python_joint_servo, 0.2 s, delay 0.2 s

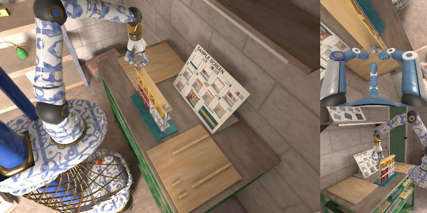R joints -50 29 -36 97 18 61 -104, 493 181 267, 1 -1 -100, -38 93 -2, 26, tips 0 -21 132, 18 10 132, -18 11 133. Torso joints 584. Base. Camera 202 -577 992, 28 51 -81, 88 -48 0
arm.servo_j([-0.875, 0.499, -0.629, 1.686, 0.311, 1.059, -1.808])
arm.gripper.move(0.026)
arm.move_thumb(0.000, -0.021, 0.132)
arm.move_index(0.018, 0.010, 0.132)
arm.move_middle(-0.018, 0.011, 0.133)
torso.move(0.584)
base.move(0.000, 0.000, 0.000)

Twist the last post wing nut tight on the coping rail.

arm.servo_j([-0.743, 0.448, -0.430, 1.722, 0.207, 1.013, -2.593])
arm.move_thumb(0.000, -0.021, 0.133)
arm.move_index(0.017, 0.010, 0.133)
